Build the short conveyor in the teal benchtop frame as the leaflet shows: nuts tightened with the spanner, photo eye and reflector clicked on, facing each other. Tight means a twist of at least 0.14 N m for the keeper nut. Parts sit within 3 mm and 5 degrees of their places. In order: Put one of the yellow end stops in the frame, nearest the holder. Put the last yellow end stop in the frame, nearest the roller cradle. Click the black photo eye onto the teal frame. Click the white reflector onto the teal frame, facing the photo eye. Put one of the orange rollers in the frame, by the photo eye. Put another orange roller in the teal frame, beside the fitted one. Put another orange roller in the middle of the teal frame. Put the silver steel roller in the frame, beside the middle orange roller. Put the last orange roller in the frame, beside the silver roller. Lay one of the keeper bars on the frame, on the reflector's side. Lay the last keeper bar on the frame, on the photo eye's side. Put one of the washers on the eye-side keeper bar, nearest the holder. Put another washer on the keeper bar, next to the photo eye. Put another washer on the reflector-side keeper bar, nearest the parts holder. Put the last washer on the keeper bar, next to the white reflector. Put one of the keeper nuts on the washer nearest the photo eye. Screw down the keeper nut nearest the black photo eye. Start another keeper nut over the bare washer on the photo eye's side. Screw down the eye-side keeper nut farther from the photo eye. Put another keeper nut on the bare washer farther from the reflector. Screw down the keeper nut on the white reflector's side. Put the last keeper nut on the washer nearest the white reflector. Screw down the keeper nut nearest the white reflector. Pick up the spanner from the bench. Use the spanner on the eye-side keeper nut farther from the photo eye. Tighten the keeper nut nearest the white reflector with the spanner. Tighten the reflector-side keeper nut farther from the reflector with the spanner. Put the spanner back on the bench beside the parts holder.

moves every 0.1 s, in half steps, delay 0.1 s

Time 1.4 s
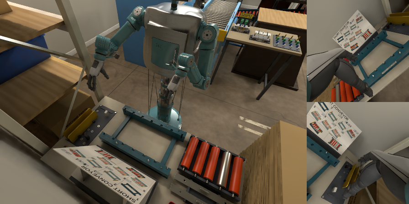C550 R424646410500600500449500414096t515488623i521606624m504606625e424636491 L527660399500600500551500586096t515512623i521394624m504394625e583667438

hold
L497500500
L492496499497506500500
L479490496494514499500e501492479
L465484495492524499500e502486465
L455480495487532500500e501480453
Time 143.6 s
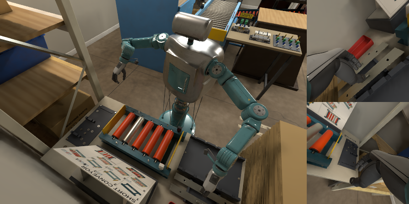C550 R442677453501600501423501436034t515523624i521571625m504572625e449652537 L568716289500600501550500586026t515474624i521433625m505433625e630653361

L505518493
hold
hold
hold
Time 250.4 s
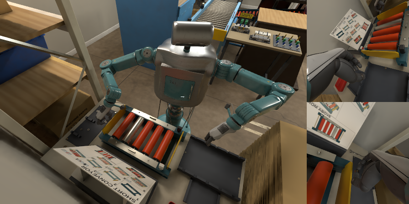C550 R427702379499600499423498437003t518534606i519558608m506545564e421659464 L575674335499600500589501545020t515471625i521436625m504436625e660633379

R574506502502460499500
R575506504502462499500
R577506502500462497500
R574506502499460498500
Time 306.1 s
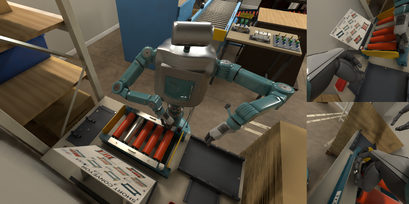C550 R526718382501600499579499438000t510536606i526555608m506545571e444680432 L575674335499600500589501545020t515471625i521436625m504436625e660633379

Rt505503498i496497498
Rt506503498
Rt506503498i496497498
Rt506504498i496496497
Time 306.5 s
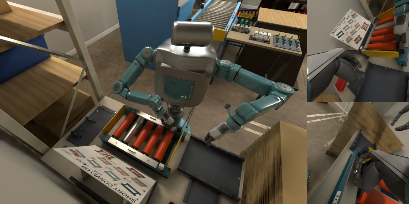C550 R526718382501600499579499438001t513535606i523557609m506545571e444680432 L575674335499600500589501545020t515471625i521436625m504436625e660633379

Rt507504497
Ri498495497
Rt505499499i499500499
Ri499502499
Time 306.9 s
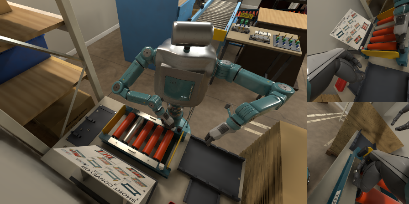C550 R525718381501600499579499438002t516534606i518558608m506545571e444680432 L575674335499600500589501545020t515471625i521436625m504436625e660633379

Rt503498499i499504499
R501500502t500498500i501503500
Rt496499500i505502500
Rt491500500i508499500
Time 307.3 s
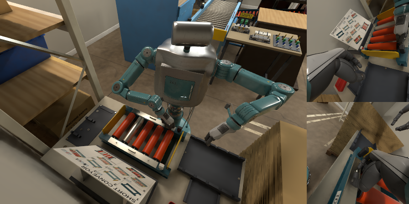C550 R526718382501600499579499438006t519532606i519562608m506545571e444680432 L575674335499600500589501545020t515471625i521436625m504436625e660633379

Rt489502500i509497500
Rt493503500i506496500
Rt498504500i501494500
Rt503506499i497493498
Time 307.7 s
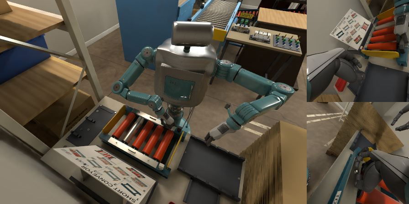C550 R526718382501600499579499438003t508534606i528559608m506545571e444680432 L575674335499600500589501545020t515471625i521436625m504436625e660633379

Rt505506499i496493498
hold
Rt505503499i497496499
R500500500t505503498i496497498
Rt505503498i495497498
